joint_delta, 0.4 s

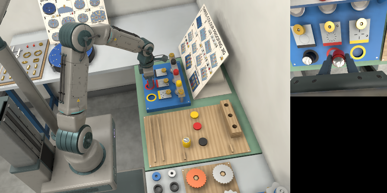R joints -67 31 -24 108 17 45 34, 381 362 68, 0 -1 -100, 0 -100 1, 34. Torso joints 462. Base. Camera 400 -576 1037, -4 66 -75, 99 -10 -14

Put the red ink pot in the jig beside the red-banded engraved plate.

R490519511494509486514490 B500500500
